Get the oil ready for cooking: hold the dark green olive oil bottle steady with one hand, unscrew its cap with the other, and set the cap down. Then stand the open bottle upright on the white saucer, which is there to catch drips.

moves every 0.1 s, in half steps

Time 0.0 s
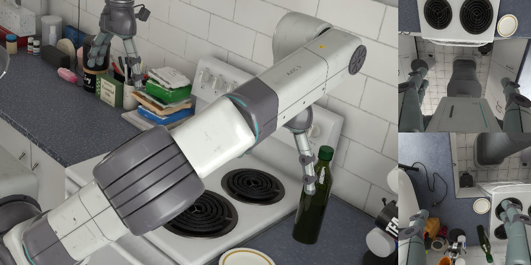C528 R548626467500600500429500570126t500425646i512574647m488574647e495590392 L468621540500600500571500430126t500575645i512426647m488426647e379585563

R496496499 L496498499
R497502500 L497504500e512516514
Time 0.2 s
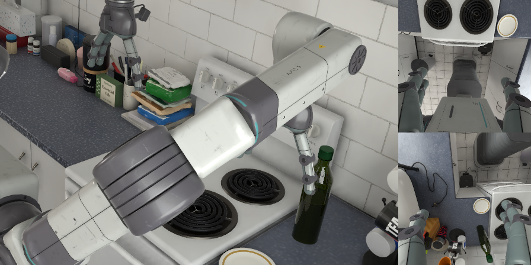C528 R548626467500600500429500570126t500425646i512574647m488574647e495590392 L468621540500600500571500430126t500575645i512426647m488426647e379585563

R499516502e498510509 L499516502e524546537
R499534504e496524512 L499534504e536578554
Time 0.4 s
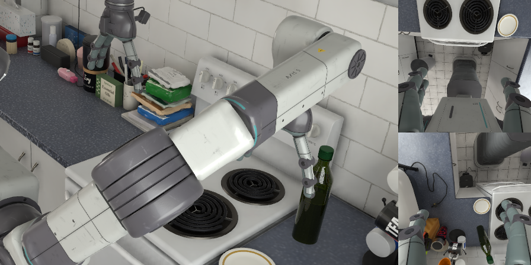C528 R548629467500600500429500570126t500425646i512574647m488574647e495591392 L468623540500600500571500430126t500575645i512426647m488426647e380588566

R501546506e496538512 L501548506499500502500e541596558
R499556504499500502500e499546507 L501558506e541600555
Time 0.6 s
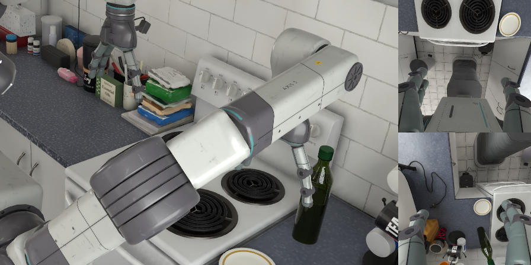C528 R548633468500600500429500570126t500425646i512574647m488574647e494594393 L469628541500600500571500430126t500575645i512426647m488426647e384598572

R497552500e501546506 L499552502e534588544
R496542499e502546504 L494542498e530576533
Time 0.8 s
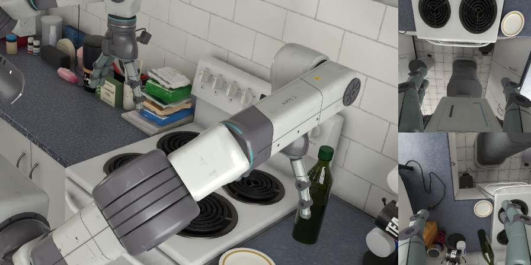C528 R549641468499600500429499570126t500425646i512574647m488574647e494599393 L469635542499600499571500430126t500575645i512426647m488426647e388608577

R492538497e501546506 L494538495e528572529
R492538497e502546507 L494540498e531574529
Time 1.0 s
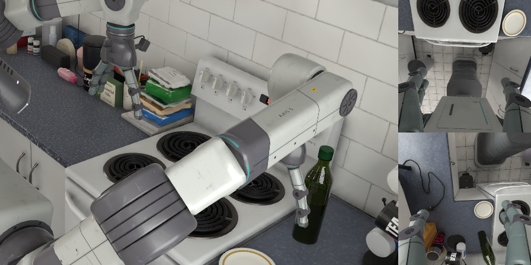C528 R548645468499600500429499570126t500425646i512574647m488574647e494604393 L469640541500600499571500430126t500575645i512426647m488426647e390615580

R496538499e502546507 L496540499e532574527
R497536500e502546507 L496538499e533572526
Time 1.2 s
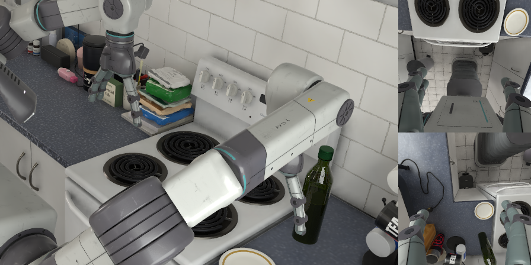C528 R548648468499600500429499570126t500425646i512574647m488574647e494609393 L469643541500600499571500430126t500575645i512426647m488426647e393622583

R496536499e501548506 L494536498500500500500e533570523
R494526495500500497500e498548506 L492526497e525558514
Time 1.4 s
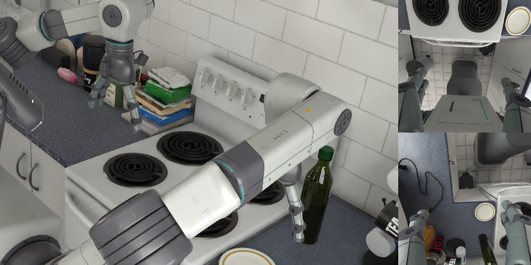C528 R548654468499600500429499570126t500425646i512574647m488574647e494614393 L469648541500600499571500430126t500575645i512426647m488426647e396630585

R492508494e495534506 L492510494501500498500e515532504
R491494495501500498500e495514506 L492498494
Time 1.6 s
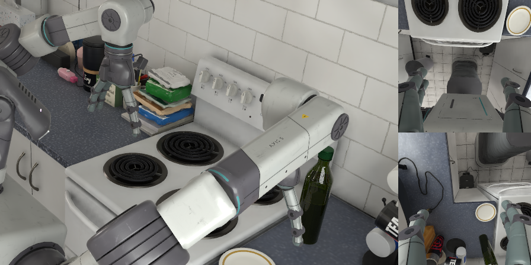C528 R548654467500600500429500570126t500425646i512574647m488574647e493618393 L469649541500600500571500430126t500575645i512426647m488426647e398634586

L491492495
hold
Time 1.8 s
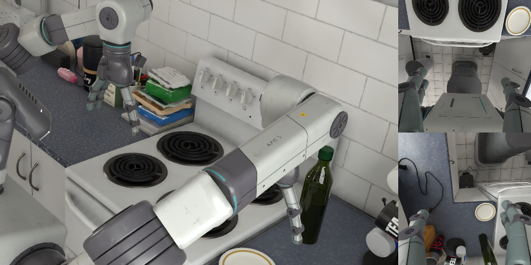C528 R547653467500600500429500570126t500425646i512574647m488574647e492618393 L468648540500600500571500430126t500575645i512426647m488426647e398633586

hold
R500504503498498499500 L499502504t500499500i500501500m500501500
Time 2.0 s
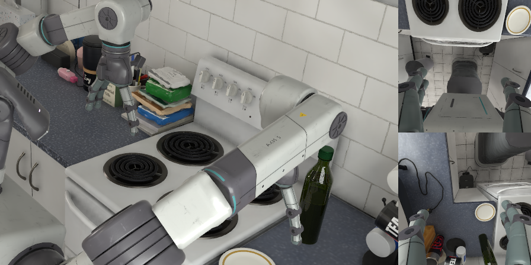C528 R547654467500600500429500570126t500425646i512574647m488574647e492618393 L468648540500600500571500430126t500575645i512426647m488426647e398633586

R503508515494490495500t500506500i500494500m500494500e520500516 L495502516500502500500t500494500i500506500m500506500
R503512528489480491500t500512500i500489500m500489500e534502524 L485500532500506500500t500488500i500512500m500512500e479502514
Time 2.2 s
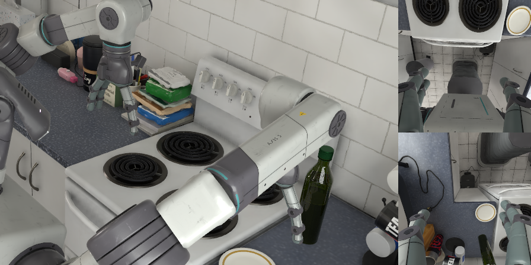C528 R548655469502600498426503567124t500429646i512570647m488570647e493618394 L467648542500600500570500429124t500571646i512430647m488430647e397634586

R504516537484474488500t500511500i500489500m500489500e542504531 L475500554500510500500t500489500i500511500m500511500e460502519
R504516537483472486500t500509499i500490499m500490499e540506534 L468502574500512500500t500490500i500511500m500511500e447504522
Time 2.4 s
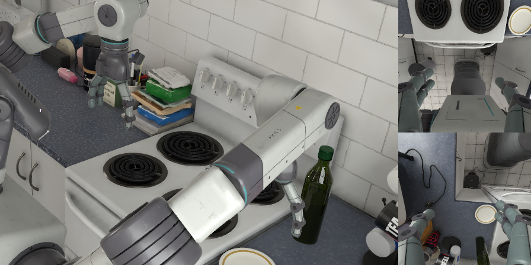C528 R549657472507599492420510559108t500437646i512562647m488562647e497619396 L465649548500600500568500426108t500563646i512438647m488438647e393633588

R506518538483468486500t500507500i500496500m500496500e543508536 L460504593500516500500t500493500i500511500m500511500e436506526
R508518539483468486500t500506500i500496500m500496500e536504538 L457504604500518500500t500495500i500511500m500511500e430506524
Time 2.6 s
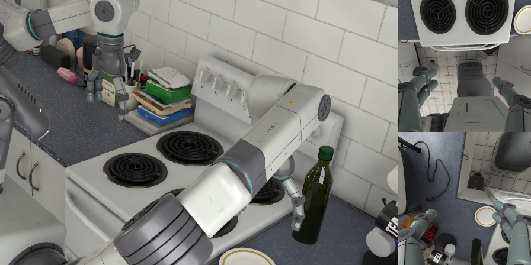C528 R550658475511599488416516551102t500440646i512559647m488559647e501620400 L462649556500600500564500423099t500559646i512443647m488443647e387634591

R508518539481468485500t500499501e536504541 L456502608500520500500t500495500i500511500m500511500e430504518
R506520541481468485500t500508502i500488501m500488501e529500543 L455504609500520500500t500494500i500511500m500511500e433504514
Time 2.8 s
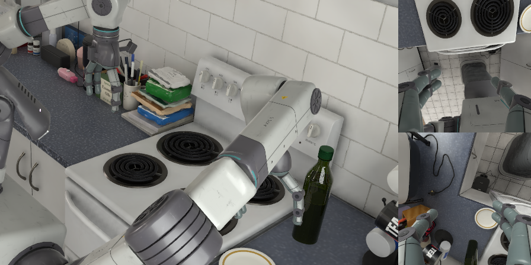C528 R552661480519596482411525537099t500441646i512557647m488557647e504620403 L457650569500600500557500418087t500556646i512451647m488451647e379634593

R508522542482468484500t500500499i500497500m500497500e524498544 L455502609500520500500t500492500i500511500m500511500e437504509
R508522542482466484500t500501499i500499500m500499500e525500543 L455502612500520500500t500491500i500511500m500511500e444502504
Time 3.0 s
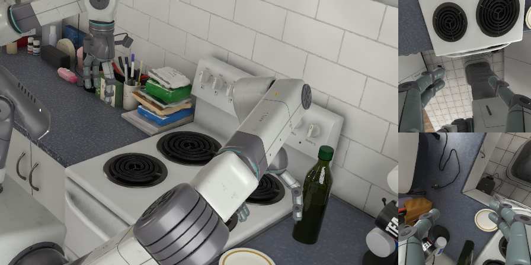C528 R553663484527594479409532525091t500445646i512552647m488552647e506620407 L453650581500600499552499414076t500551646i512458647m488458647e372635594

R506520541481466485500t500513499i500491500m500491500e519500543 L457504604502520501500t500491500i500505500m500505500e455502503
R508520539481466485500t500500499i500502499m500502499e522502543 L463502593502518501500t500491500i500505500m500505500e466502501
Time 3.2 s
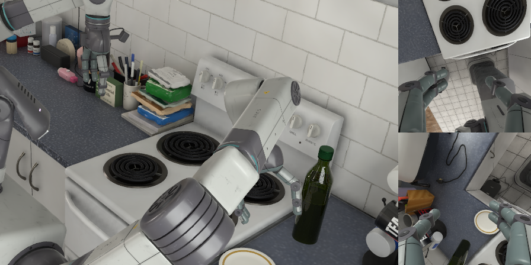C528 R554665489534591476408538512082t500450646i512549647m488549647e509620411 L449651591500600500545500411067t500546646i512462647m488462647e366635594

R508520539482468484500e522504540 L472500565502512501500t500492500i500504500m500504500e480502500
R510522539482468484500e519504540 L480498545500508500500t500492500e487500500
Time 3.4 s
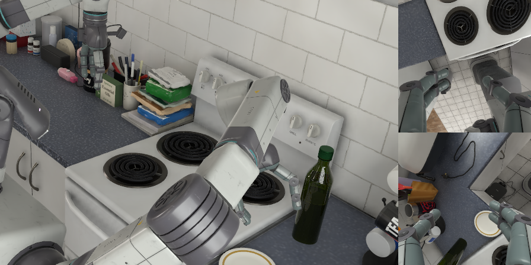C528 R555668493542587474410543499090t500446645i512553647m488553647e511620414 L447651598500600499542500409059t500541646i512464647m488464647e363635594

R509522537481468485500t500497500i500503500m500503500e522506540 L488500529t500494499i500507499m500507499e494500501
R509520537483466486500e523510539 L490500523500504500500t500499500i500501500m500501500e499502502
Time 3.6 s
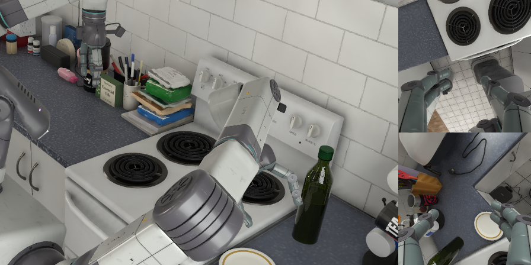C528 R557670497549583474413547485093t500444645i512555647m488555647e512621418 L445651601500600499541499409052t500537646i512467647m488467647e362635594

R509520537483466486500e526516535 L494498511502510501500t500498500e502500501
R509522537481466485500e522514537 L496498502502516501500t500499500i500498500m500498500e504502501
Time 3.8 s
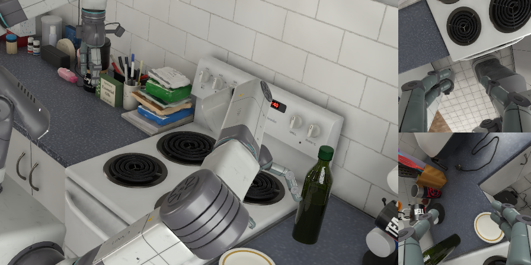C528 R558672501556579475418550472094t500444645i512555647m488555647e515622421 L445651602499600500537500407053t500537646i512466647m488466647e362635594

R509522537482468484500e517510536 L500498497501520498500
R509522537482468484500e521514534 L500498497500524500500
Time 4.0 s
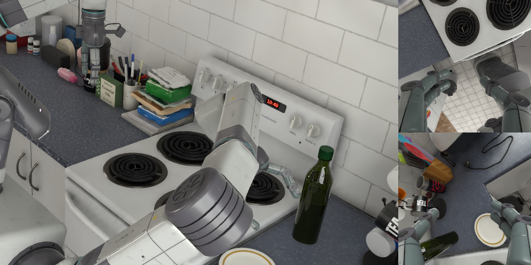C528 R559675505563574477425552459094t500444645i512555647m488555647e516623424 L445651602500600500530500405053t500536646i512466647m488466647e362636594

R509520537481468485500e524518531 L498498499500528500500
R510520536483466486500e526522528 L500496497500532500500e506498499
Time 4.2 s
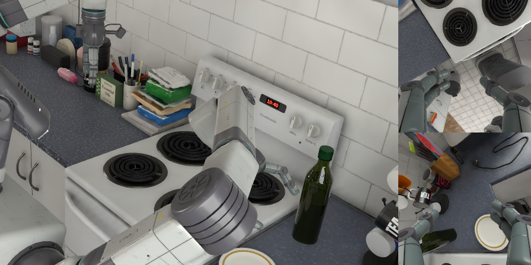C528 R561677509569569479433552447094t500444645i512555647m488555647e519625427 L445651602500600500519500402053t500536646i512466647m488466647e362636594

R510522536481466485500e525522527 L498498496500534500500
R510520536482468484500e526524525 L498496496500534500500
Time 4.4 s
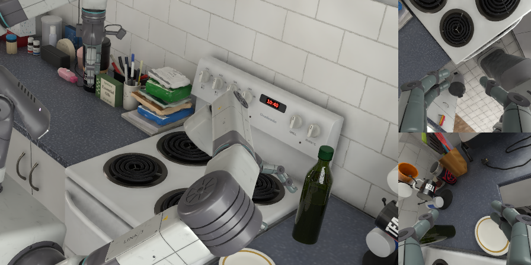C528 R562679513575564483442551436094t500444645i512555647m488555647e521627429 L445651602499600500507500400053t500536646i512466647m488466647e362635594

R510520536482468484500e523526526 L498498496500536500500e504500501
R510522536483468486500e524528521 L498498499498536499500
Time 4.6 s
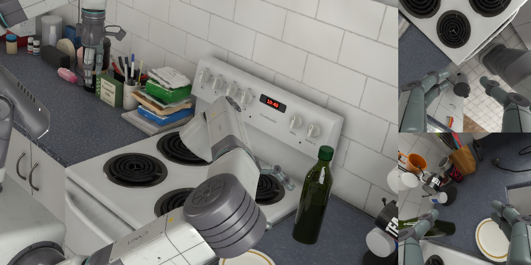C528 R564681517580559488453550427094t500444645i512555647m488555647e524629431 L445651602500600500494500400053t500536646i512466647m488466647e362635594

R510522536483466486500e518522519 L498498499500536500500
R510520536481466485500e519524518 L498498499500536500500e506500499
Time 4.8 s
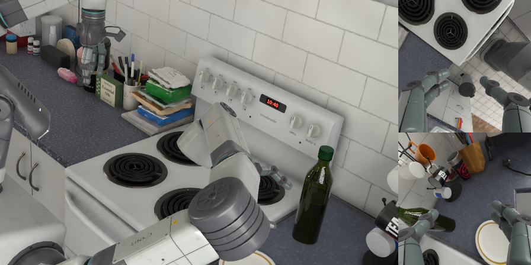C528 R565684521584555494464547419094t500444645i512555647m488555647e526632432 L445651602499600500482500402053t500536646i512466647m488466647e362636594

R510518536482468484500e520526516 L500498497500536500500
R510522536482466484500e525534514 L498496496500536500500
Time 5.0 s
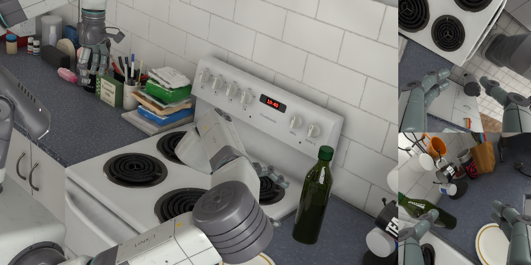C528 R566686525587550500476543413094t500444645i512555647m488555647e527634434 L445651602500600500469500405053t500536646i512466647m488466647e362635594

R510520536484466485500e523532510 L500496497500536500500
R510522536481466485500e518528509 L500498497500536500500e506500499
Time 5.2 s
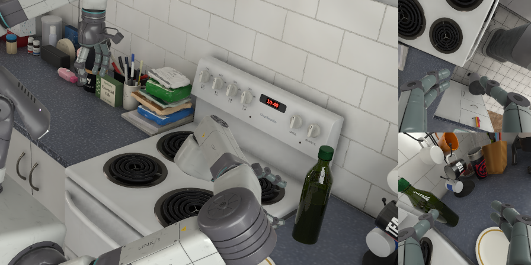C528 R567688528588546506486539409094t500444645i512555647m488555647e530637434 L445651602499600500460500408053t500536646i512466647m488466647e362636594

R512520537481468485500e519530508 L498498499500536500500
R511522534481468485500e519530508 L497498498500536500500
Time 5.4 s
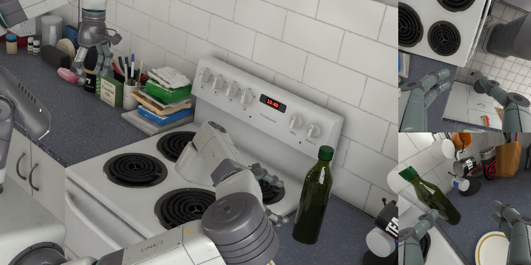C528 R569690534590542515501531405094t500444645i512555647m488555647e531640435 L445651602499600500446500416053t500536646i512466647m488466647e362635594

R511520534481466485500e513522505 L497496498500536500500
R510518536482466484500e508512503 L498496496500536500500e506498499
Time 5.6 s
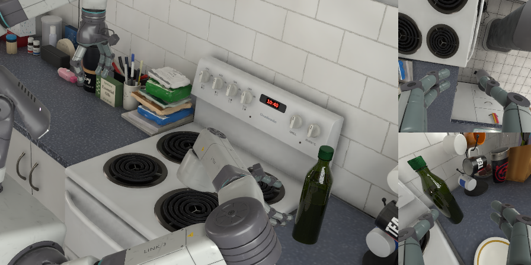C528 R570692536590539520510526404094t500444645i512555647m488555647e533642435 L445651602499600500438500421053t500536646i512466647m488466647e362635594

R513520535482466484500 L498500496500536500500
R513518535483468486500 L500498497498534499500
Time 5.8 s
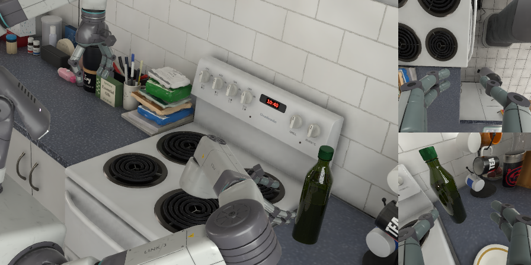C528 R571694541589536529523519405094t500444645i512555647m488555647e533643435 L445651602499600500429500430053t500536646i512466647m488466647e362635594

R509516530484470488500 L498498499498530499500e504500501
R507514526486474489500 L498496499500526500500
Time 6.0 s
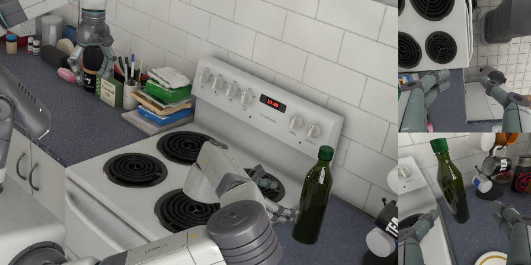C528 R573697545586533538536510407094t500444645i512555647m488555647e533643435 L445651602500600499420499440053t500536646i512466647m488466647e362636595

R507512521489480491500 L497496498500522500500
R506510518491482493500 L500498497500516500500
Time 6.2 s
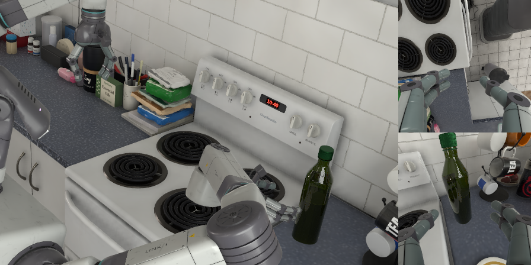C528 R573697547585533541541507409094t500444645i512555647m488555647e534644435 L445651602500600500417499445053t500536646i512466647m488466647e362636594

R506510518491482493500 L498498499500514500500
R506506515492484494500 L498498499500510500500
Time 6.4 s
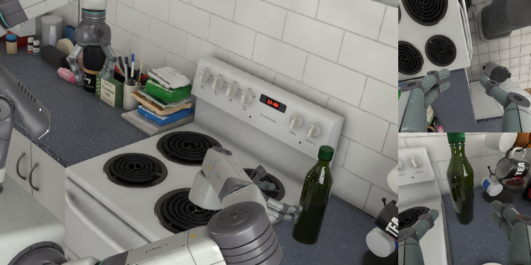C528 R574699549583532545547502412094t500444645i512555647m488555647e534644435 L445651602500600499414499449053t500536646i512466647m488466647e362636595

R502502507495490496500 L497498498500506500500
R499500502
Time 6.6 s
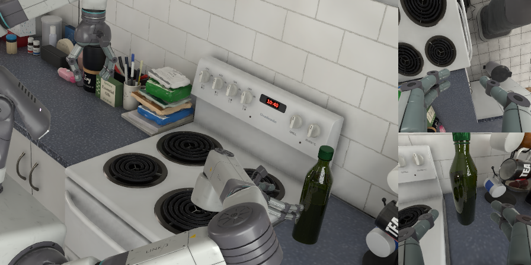C528 R574700550582532548551500414094t500444645i512555647m488555647e534644435 L445651602500600499413499451053t500536646i512466647m488466647e362636595

L498496496
Le505494497
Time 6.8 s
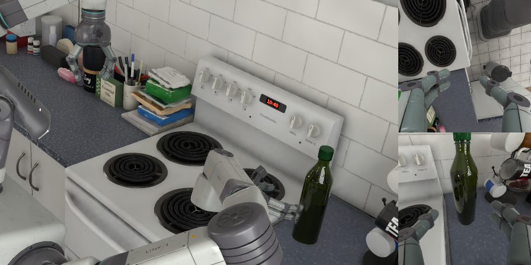C528 R574700550582532548551500414094t500444645i512555647m488555647e534644435 L445651602500600499413499451053t500536646i512466647m488466647e362636595

R500496497
hold
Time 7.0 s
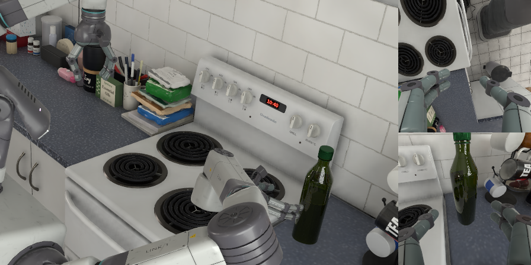C528 R574700550582532548551500414094t500444645i512555647m488555647e534644435 L445651602500600499413499451053t500536646i512466647m488466647e362635594

hold
L498498499
R497496498
R497494498 L497496498
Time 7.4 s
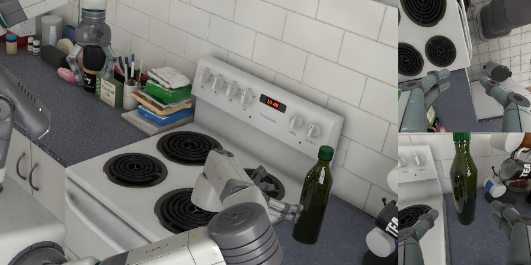C528 R574700550582532548551500414094t500444645i512555647m488555647e534644435 L445651602500600499413499451053t500536646i512466647m488466647e362635594

hold
hold
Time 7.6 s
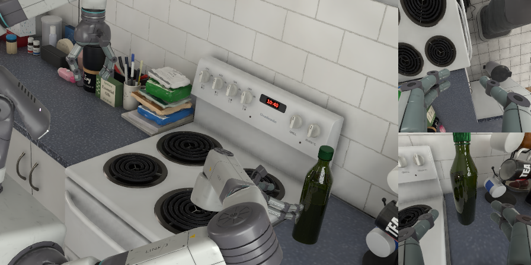C528 R574699550582532548551500414094t500444645i512555647m488555647e534644435 L445651602500600499413499451053t500536646i512466647m488466647e362635594

R500496497
hold
R508496503
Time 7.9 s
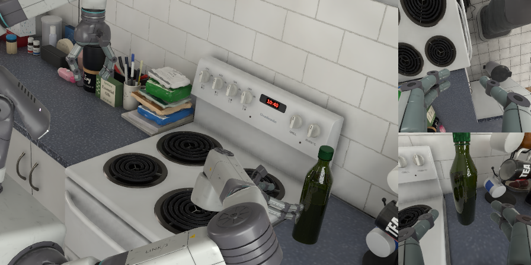C528 R574699550582532548551500414094t500444645i512555647m488555647e534644435 L445651602500600499413499451053t500536646i512466647m488466647e362635594

R521496512
R540496521501500498500
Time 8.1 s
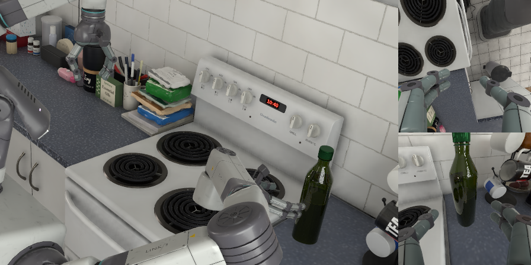C528 R575699551582532548551500414094t500444645i512555647m488555647e534644436 L445651602500600499413499451053t500536646i512466647m488466647e362635594

R555494530e509520527
R560494534e515532527
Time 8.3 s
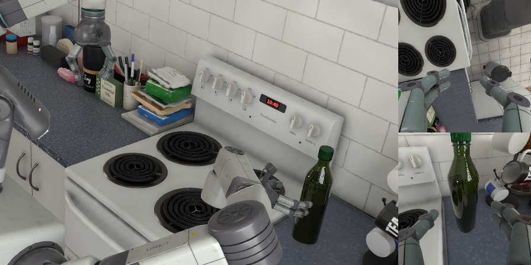C528 R582699555582531548551500414094t500444645i512555647m488555647e535645438 L445651602500600499413499451053t500536646i512466647m488466647e362635594

R555496530e516536525
R547494524e510526526
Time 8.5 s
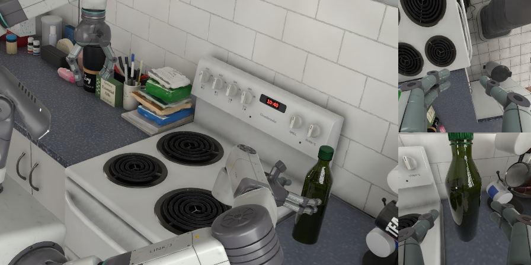C528 R588699558582531548550500414094t500444645i512555647m488555647e536649440 L445651602499600499413499451053t500536646i512466647m488466647e362635594

R541494522
R537496521t500506500i500495500m500495500
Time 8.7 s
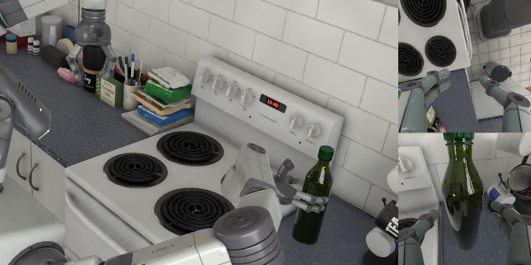C528 R593699560582531548550500414094t500444645i512555647m488555647e537650442 L445651602499600499413499451053t500536646i512466647m488466647e361635594

R531496519
R523496513i500495500m500495500
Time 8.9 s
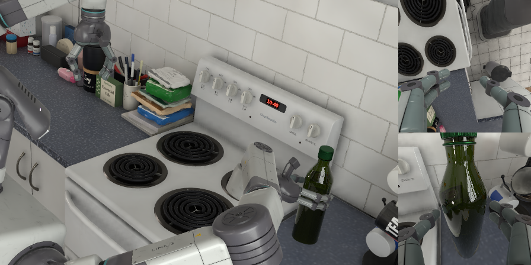C528 R595698562582531548550500414089t500447646i512553647m488553647e537651445 L445651602500600499413499451053t500536646i512466647m488466647e361635594

R510496503t500503500i500498500m500498500
Rt500513500i500490500m500490500
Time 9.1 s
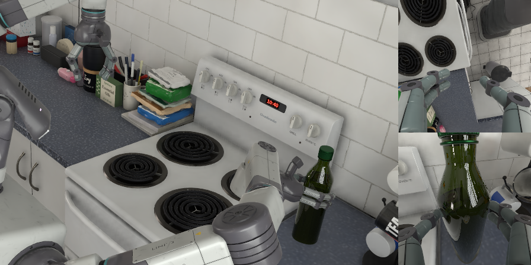C528 R598698564582531548551500414083t500449645i512550647m488550647e537651446 L445651602500600499413499451053t500536646i512466647m488466647e361635594

R498496496t500501500i500499500m500499500
Rt500505500i500493500m500493500
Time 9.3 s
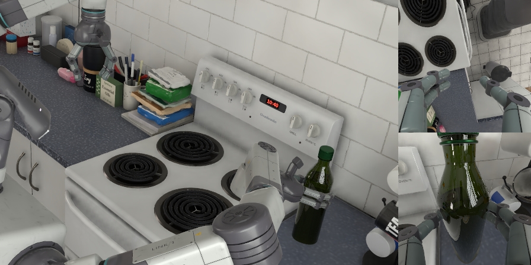C528 R598698563582531548551500414073t500455646i512545647m488545647e537651445 L445651602500600499413499451053t500536646i512466647m488466647e361635594

Rt500514498i500487499m500487499
Rt500530494i500475496m500475496
